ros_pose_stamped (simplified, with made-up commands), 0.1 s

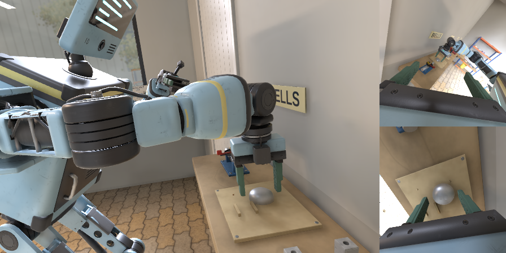R 621 -184 36, 0 0 -100, 99 13 0, 72. L 402 256 267, 51 -84 -19, -76 -55 35, 110. Base. Camera 558 -683 315, -16 96 -23, 98 13 -13
right_pose: {position: {x: 0.6213, y: -0.1841, z: 0.0361}, orientation: {x: 0.661, y: 0.750, z: 0.002, w: 0.001}}
right_gripper: {position: 0.0716}
left_pose: {position: {x: 0.4024, y: 0.2555, z: 0.2674}, orientation: {x: 0.728, y: -0.249, z: 0.492, w: 0.407}}
left_gripper: {position: 0.1100}
base: {forward: 0.0000, left: 0.0000, turn_left: 0.000}

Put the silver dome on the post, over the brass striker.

right_pose: {position: {x: 0.6213, y: -0.1841, z: 0.0281}, orientation: {x: 0.661, y: 0.750, z: 0.002, w: 0.001}}
base: {forward: -0.0001, left: -0.0001, turn_left: 0.000}
